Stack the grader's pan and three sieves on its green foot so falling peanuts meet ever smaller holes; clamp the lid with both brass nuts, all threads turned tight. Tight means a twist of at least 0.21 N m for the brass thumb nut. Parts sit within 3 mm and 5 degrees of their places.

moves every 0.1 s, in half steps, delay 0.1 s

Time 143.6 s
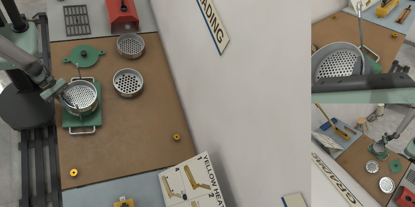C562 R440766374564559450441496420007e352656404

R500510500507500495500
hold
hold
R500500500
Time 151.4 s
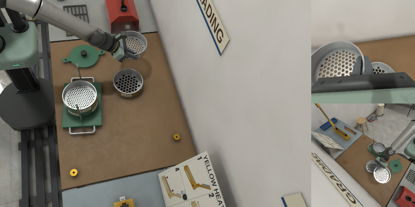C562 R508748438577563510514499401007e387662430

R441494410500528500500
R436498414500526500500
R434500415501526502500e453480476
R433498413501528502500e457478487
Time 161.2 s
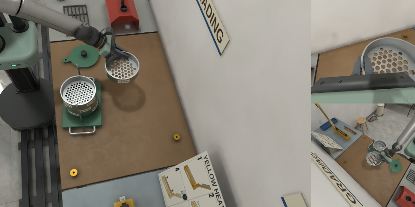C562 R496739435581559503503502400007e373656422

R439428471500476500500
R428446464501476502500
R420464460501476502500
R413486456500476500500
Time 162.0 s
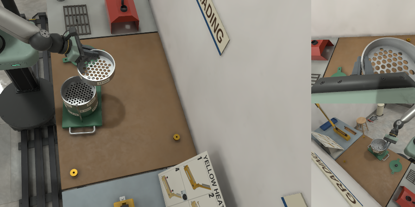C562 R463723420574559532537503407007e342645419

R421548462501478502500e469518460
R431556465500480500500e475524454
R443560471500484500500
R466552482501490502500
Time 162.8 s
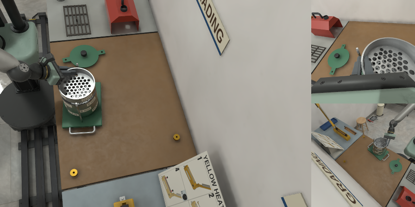C562 R441743410565559547555505417007e333653403

R502506499499500498500
R501504497
R501504496497500499500
R501506497497500497500
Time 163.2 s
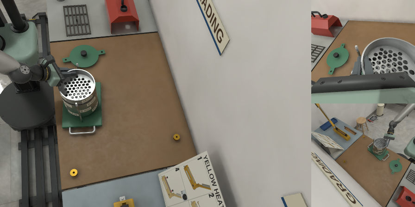C562 R441745409566559547555505417007e334654401

R502508499496500495500
R500510500494500496500
R498510501492500496500
R498506501
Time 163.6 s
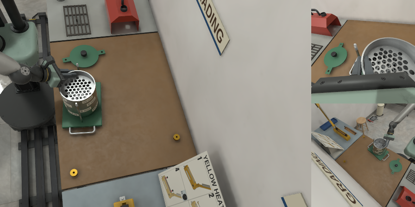C562 R441747409567559545555501417007e333656399

hold
hold
R500500500
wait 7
R500500500500500500523
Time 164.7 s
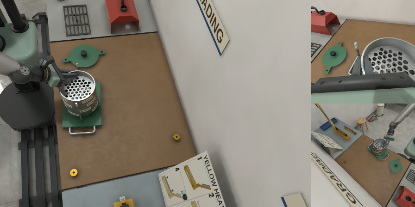C562 R441747409568559544555500417007e333656399

hold
hold
hold
R497496499
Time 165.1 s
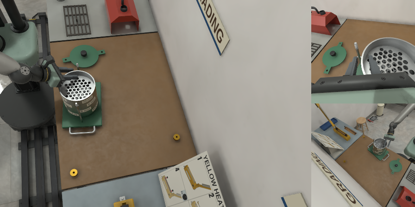C562 R441747409567559544555500417030e333656399

R488478491
R480456490500500500530
R477438512500496500500
R482432540500490500500
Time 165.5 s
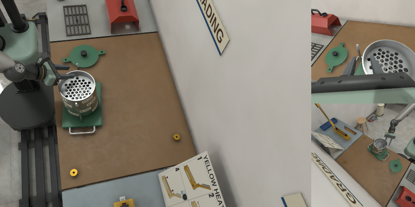C562 R438741408567559545555500417054e330652403

R494442572500486500500
R501456595502486499500
R504472609502484499500
R504492609500482500500e511488532
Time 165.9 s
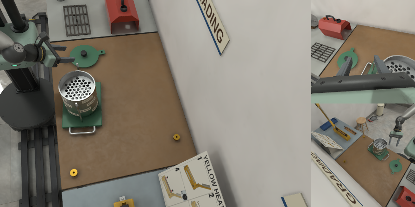C562 R437729426563559551563500423060e330644419

R505526600500482500500e517506488
R503556588500482500500e528524448
R501578570502482499500
R500592553502484499500
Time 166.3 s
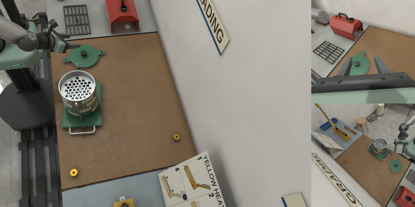C562 R438737447555559559574499432060e334645418

R498600543501484502500
R499602540498484501500
R499600539498486501500
R499590532500488500500
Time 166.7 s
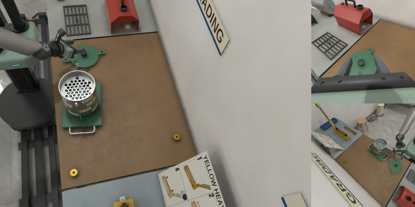C562 R438759457547559566581500442060e347660397

R499568526500490500500
R500546517498494501500
R498522507498496501500
R500506500
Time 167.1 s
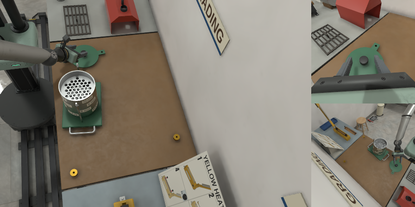C562 R438772462542559569585500448060e358674387

hold
hold
R504512505
R507526513
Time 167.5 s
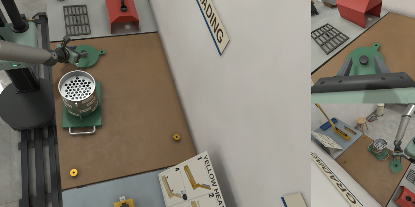C562 R438773462542559569585500448060e359675387

R510536516
R510538518
R510534516
R506524511
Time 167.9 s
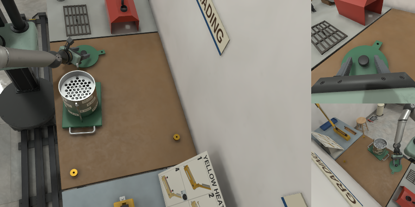C562 R440781466542559569585500448060e364684383

R504516505
R503510503
hold
hold
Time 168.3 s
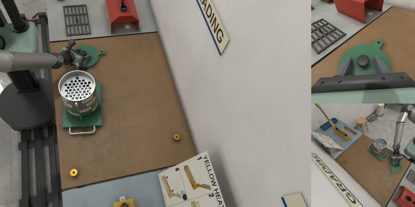C562 R441784467542559569585500448060e366689381

R500500500500500500460
R500500500500500500460
R500500500500500500460
R500500500500500500490
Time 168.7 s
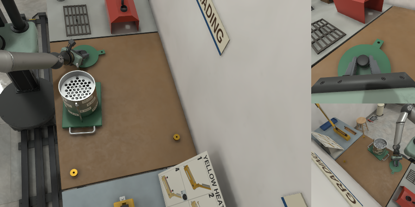C562 R441784467542559569585500448031e366689381

R500496500500500500490
R500482500500500500490
R501462502
R500444500
